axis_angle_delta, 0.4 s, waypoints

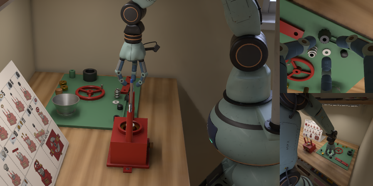R 348 -69 89, -1 1 -100, 12 99 0, 38, tips 0 -27 147, 23 13 146, -23 13 147. Base. Camera 312 1267 692, 0 -90 -44, -100 -3 4

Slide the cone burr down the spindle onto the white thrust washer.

position: 0.7 0.0 -0.2; rotation: -0.68 -0.49 0.54 0.5; gripper: 4.0; thumb: 0.0 -0.1 0.0; index: 0.1 0.1 0.0; middle: -0.1 0.1 0.0
base: 0.0 0.0 0.0
